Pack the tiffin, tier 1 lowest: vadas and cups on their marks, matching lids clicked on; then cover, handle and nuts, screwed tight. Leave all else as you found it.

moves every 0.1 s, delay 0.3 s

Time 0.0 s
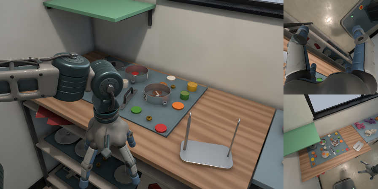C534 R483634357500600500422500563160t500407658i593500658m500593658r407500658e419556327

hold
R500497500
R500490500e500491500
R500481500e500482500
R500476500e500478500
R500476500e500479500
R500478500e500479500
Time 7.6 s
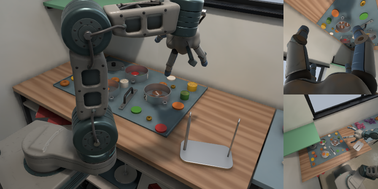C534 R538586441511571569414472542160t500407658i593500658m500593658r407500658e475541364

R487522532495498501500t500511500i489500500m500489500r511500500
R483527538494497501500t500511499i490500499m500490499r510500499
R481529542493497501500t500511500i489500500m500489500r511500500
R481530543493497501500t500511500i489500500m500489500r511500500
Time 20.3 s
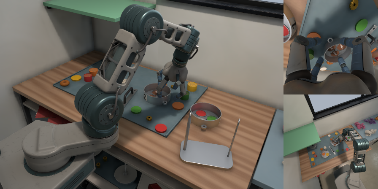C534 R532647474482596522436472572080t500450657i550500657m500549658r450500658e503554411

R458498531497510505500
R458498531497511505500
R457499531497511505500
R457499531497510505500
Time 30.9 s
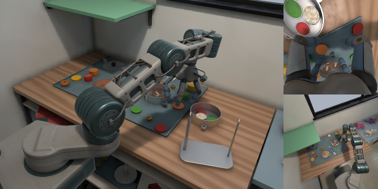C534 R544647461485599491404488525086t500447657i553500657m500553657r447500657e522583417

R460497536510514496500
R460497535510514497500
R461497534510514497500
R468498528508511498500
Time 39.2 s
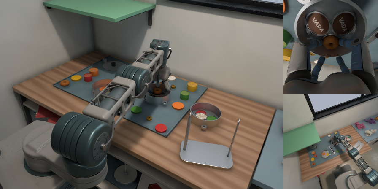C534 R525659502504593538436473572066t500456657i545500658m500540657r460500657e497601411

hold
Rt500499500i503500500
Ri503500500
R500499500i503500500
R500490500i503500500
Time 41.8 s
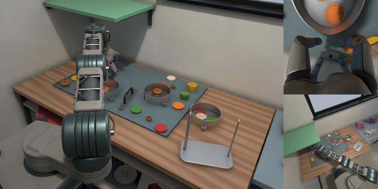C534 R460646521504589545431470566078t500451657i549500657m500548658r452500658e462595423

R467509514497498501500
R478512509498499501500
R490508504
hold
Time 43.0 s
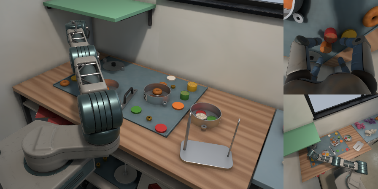C534 R432651534500593538429473565078t500451657i549500657m500548658r452500658e452596441

hold
hold
hold
Rt500506500i494500500m500494500r506500500
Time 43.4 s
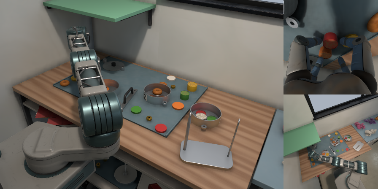C534 R432657534500593538429473565080t500450657i550500657m500549658r451500657e452600441

Rt500501500i498500500m500498500r502500500
Rt500503500i495500499m500494499r506500499
Rt500505500i495500500m500495500r505500500
Rt500505500m500495500
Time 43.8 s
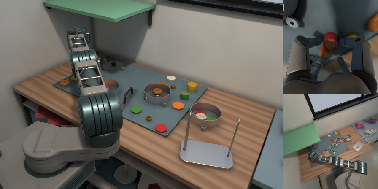C534 R432657534500593538429473565074t500453657i547500657m500547658r453500658e452600441

Rt500505500i496500500m500495500r504500500
Rt500499500i499500500r504500500
Rt500502499i496500499m500496499r504500499
hold
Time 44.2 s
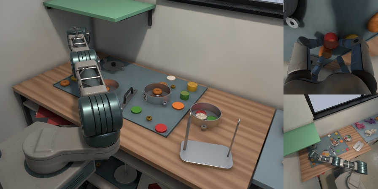C534 R432657534500593538429473565065t500457657i543500657m500541657r458500657e452600441

Rt500504499i495500499m500497499r503500499
R500500500t500503500
hold
hold
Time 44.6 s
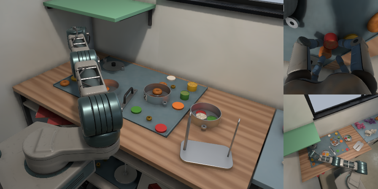C534 R432657534500593538429473565060t500458657i542500657m500537657r462500657e452600441

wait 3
R501499500
R501490499
R504481498
R513476493501499500500
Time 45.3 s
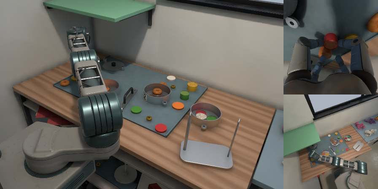C534 R432657534500593538429473565058t500459657i541500657m500536656r464500656e452600441

R524477487501498499500
R537480480502498498500e517490473
R545484476503498498500e520494465
R549488474503498498500e520496464
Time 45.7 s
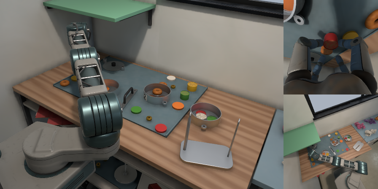C534 R434651533500592538428473564059t500459657i541500657m500536656r464500656e453597439

R550490474502497498500
R551494475501497498500
R553496476501498499500
R553497478500498500500e523498475
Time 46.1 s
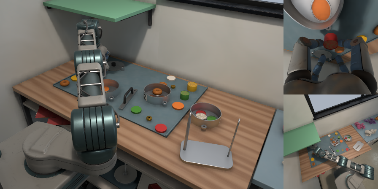C534 R449644524501591542426473561059t500459657i541500657m500536656r464500656e460593425

R553498479499497500500e526499482
R554498480499497501500e530497485
R555497479499498501500
R554497479499498501500
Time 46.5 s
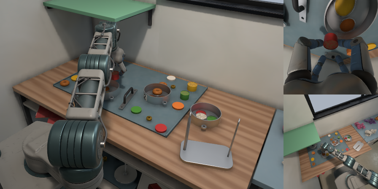C534 R473641512502590544423473558059t500459657i541500657m500536656r464500656e468591412

R552500478498497501500
R552500478498497501500
R553500477498497500500
R552500478499497500500
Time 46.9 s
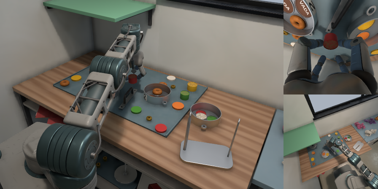C534 R496641502499590543421473555059t500459657i541500657m500536656r464500656e480589405

R552500478499498501500
R552500477498498501500e535496495
R552500477498497501500
R552500477499497501500
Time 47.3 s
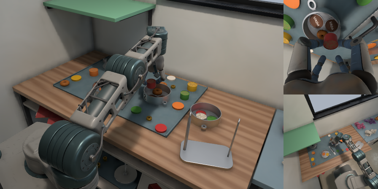C534 R518641491497591541418474552058t500459657i541500657m500536656r464500656e493587400

R552501476499498501500
R552500476498498501500
R551501477498498501500
R550504478499498501500
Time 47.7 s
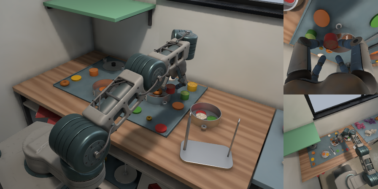C534 R539641481494592539417474549058t500459657i541500657m500536656r464500656e508584397

R546507478499498500500
R535511483499499500500
R523514489
R512510494
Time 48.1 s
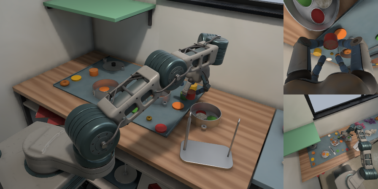C534 R560642470491592537416473546058t500459657i541500657m500536656r464500656e522582397

hold
hold
hold
R501512499
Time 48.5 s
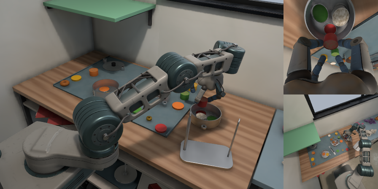C534 R571647465490593536415473545058t500459657i541500657m500536656r464500656e529585397

R502524498
R502528498
R501523499e501521496
R499514500
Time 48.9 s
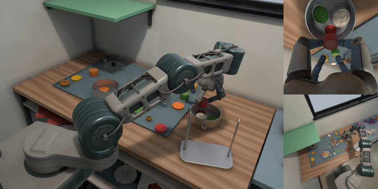C534 R571648464490593536415473546058t500459657i541500657m500536656r464500656e529586397

hold
hold
Ri497500500
Rt500501500i499500500
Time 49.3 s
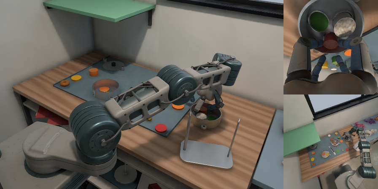C534 R571658464490593536415473546058t500459657i541500657m500536656r464500656e529594395

Rt500499500i501500500m500501500r499500500
Rt500497500i503500500m500504500r496500500
Rt500495500i505500500m500506500r494500500
hold
Rt500498500i502500500m500506501r495500501
Rr496500501
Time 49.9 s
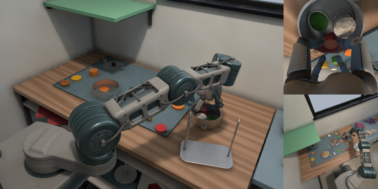C534 R571658464490593536415473546060t500458657i543500657m500536656r463500656e529594395

R500499500m500504501r496500501
R500492500
R500485500m500502500r498500500
R500479500
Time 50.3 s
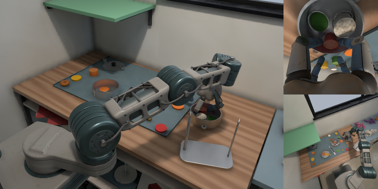C534 R571658464490593536415473546070t500454657i546500657m500543657r457500657e529594395

R500479500
R500486500
R500495500
hold
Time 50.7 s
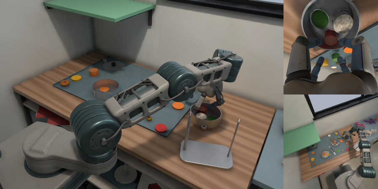C534 R571654464490593536415473546073t500454657i546500657m500546657r454500657e529590396

hold
R493499510499503501500t500493500i507500500m500506500r493500500
R486498521497508501500
R478498533494514501500
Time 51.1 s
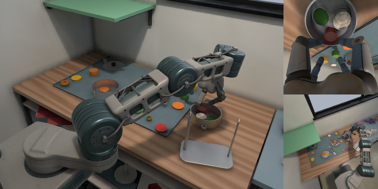C534 R571649464490593536415473546074t500454657i546500657m500547657r454500657e529587397

R473497538493518501500m500503500
R470498543494519501500
R469499545494520501500
R469499546494520501500
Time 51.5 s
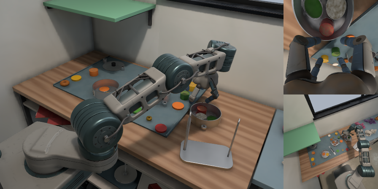C534 R567649472493594533421474556085t500447657i552500657m500552657r448500657e525586402

R469499547494521500500
R469500546494521499500e475511544
R469502545495520499500
R471505544496519499500
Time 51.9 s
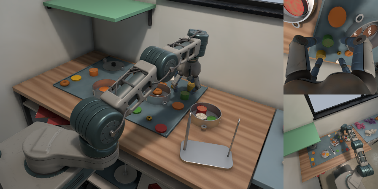C534 R554648491499597525442479579087t500447657i553500657m500553657r447500657e516586416

R474508540496518498500
R480513530497514498500
R487515519498509498500
R496510508
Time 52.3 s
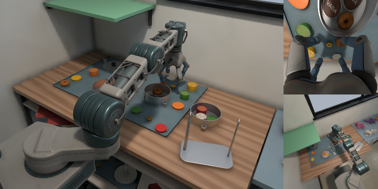C534 R542649510505598517469485594087t500447657i553500657m500553657r447500657e506590435

R499504503500501499500
hold
hold
R501508500
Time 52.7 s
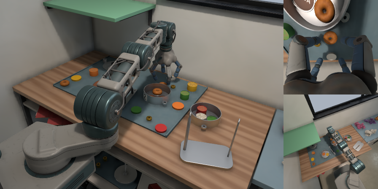C534 R536654520509599513483489598087t500447657i553500657m500553657r447500657e499594447

R501515500
R501517500
R500514500
R499509500
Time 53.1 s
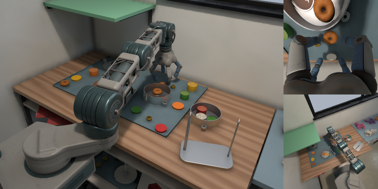C534 R537655520509599513483489598087t500447657i553500657m500553657r447500657e499595447

R500503500
hold
hold
Rt500512500i488500500m500488500r512500500
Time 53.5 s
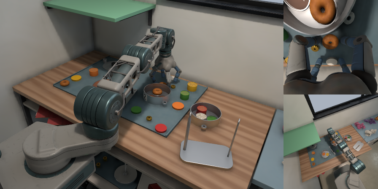C534 R537662520509599513483489598087t500447657i553500657m500553657r447500657e499597447

hold
Rt500501500i498500500m500498500r502500500
Rt500500499i497500499m500498499r502500499
Rt500501499
Rt500505499i494500499m500495499r505500499
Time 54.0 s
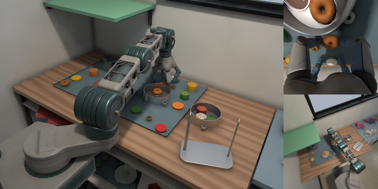C534 R537662520509599513482489598071t500455658i546500658m500545657r455500657e499597447

R500500500t500504500r504500500
hold
hold
R500500500
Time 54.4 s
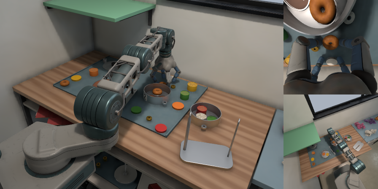C534 R537662520509599513482489598068t500455657i545500657m500543657r457500657e499597447

hold
hold
R500495500500501500500
R500486499500502500500
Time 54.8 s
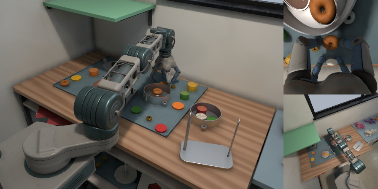C534 R537662520509599513483489598066t500456657i544500657m500541656r459500657e499597447

R501479497500506501500
R502476493499513502500
R502478489498519502500
R501483484498523502500
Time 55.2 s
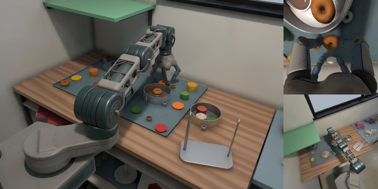C534 R537659520509599513484489598066t500456657i544500657m500541656r459500657e499596447

R501488480498526501500
R502491476498527501500
R500493475499528501500
R500495472499530500500e495494488
